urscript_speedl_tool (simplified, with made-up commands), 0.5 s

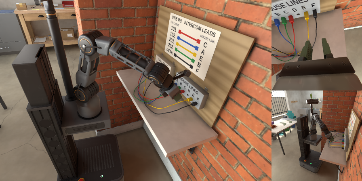R 220 484 626, 58 78 24, 38 0 -93, 32. Base. Camera 679, 3 59 80, 100 -5 0

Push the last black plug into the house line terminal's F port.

halt
